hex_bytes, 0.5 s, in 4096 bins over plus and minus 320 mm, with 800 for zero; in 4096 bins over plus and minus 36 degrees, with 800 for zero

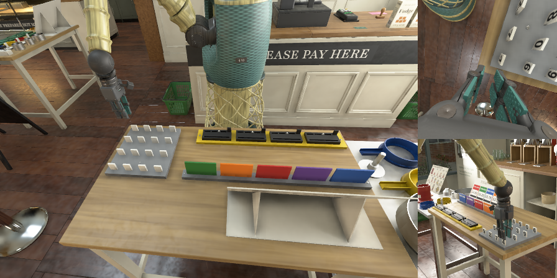R -414 510 725, 0 100 1, -10 1 -99, 23. Base. Camera 1408, -4 69 72, 100 6 0

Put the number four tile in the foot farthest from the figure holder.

8A789D899800800800CC1800800800
